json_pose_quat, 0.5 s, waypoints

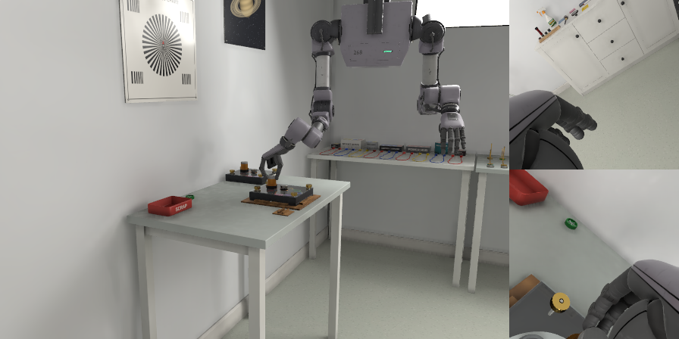R 398 -361 91, 0 -1 -100, -9 -100 1, 25, tips 11 25 124, 22 63 124, 5 67 125, -12 43 56, -28 40 51. L 310 280 215, 0 0 -100, -100 0 0, 96, tips 15 12 123, 26 -105 124, 5 -107 125, -16 -106 122, -40 -102 103. Base. Camera 1988 87 434, -93 -30 -19, -31 95 0
{"right": {"position": [0.398, -0.361, 0.091], "rotation": [0.005, 0.999, -0.045, -0.001], "gripper": 0.025, "thumb": [0.011, 0.025, 0.124], "index": [0.022, 0.063, 0.124], "middle": [0.005, 0.067, 0.125], "ring": [-0.012, 0.043, 0.056], "little": [-0.028, 0.040, 0.051]}, "left": {"position": [0.310, 0.280, 0.215], "rotation": [0.000, -0.707, 0.707, -0.001], "gripper": 0.096, "thumb": [0.015, 0.012, 0.123], "index": [0.026, -0.105, 0.124], "middle": [0.005, -0.107, 0.125], "ring": [-0.016, -0.106, 0.122], "little": [-0.040, -0.102, 0.103]}, "base": [0.000, 0.000, 0.000]}

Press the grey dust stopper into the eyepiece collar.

{"right": {"position": [0.396, -0.360, 0.091], "rotation": [0.003, 0.999, -0.046, -0.002], "gripper": 0.028, "thumb": [0.012, 0.022, 0.123], "index": [0.022, 0.065, 0.124], "middle": [0.005, 0.068, 0.125], "little": [-0.027, 0.040, 0.051]}}
